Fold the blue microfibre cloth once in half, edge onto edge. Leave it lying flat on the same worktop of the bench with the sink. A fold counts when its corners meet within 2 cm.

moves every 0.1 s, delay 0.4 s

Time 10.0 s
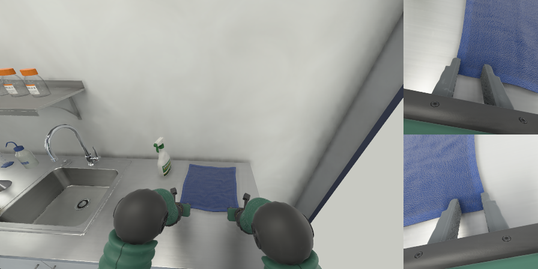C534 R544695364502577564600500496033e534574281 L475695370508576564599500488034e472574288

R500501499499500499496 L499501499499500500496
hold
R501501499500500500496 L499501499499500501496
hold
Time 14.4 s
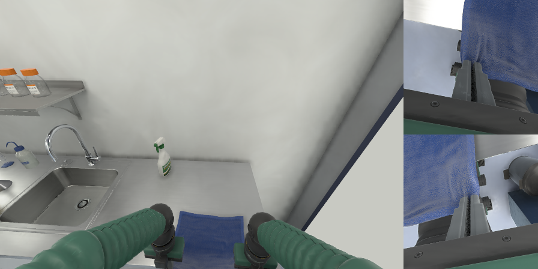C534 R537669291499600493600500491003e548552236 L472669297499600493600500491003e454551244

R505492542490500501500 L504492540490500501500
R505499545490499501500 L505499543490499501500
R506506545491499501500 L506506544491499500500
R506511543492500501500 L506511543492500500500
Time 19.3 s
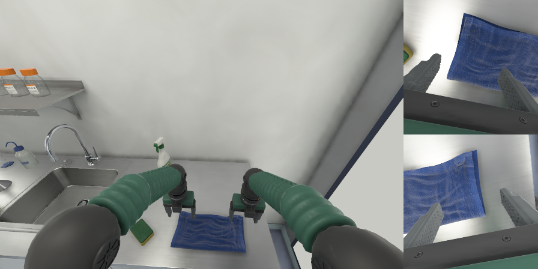C534 R543667336501600507600500492090e546559263 L478667340501600507600500492090e460559270

hold
hold
hold
hold
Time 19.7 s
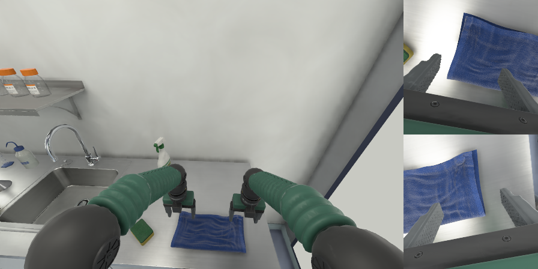C534 R543667336501600507600500492090e546559263 L478667340501600507600500492090e460559270

hold
hold
hold
hold
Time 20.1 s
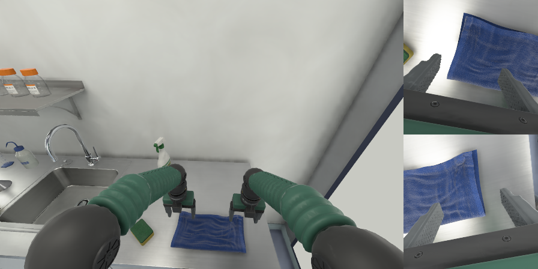C534 R543667336501600507600500492090e546559263 L478667340501600507600500492090e460559270

done
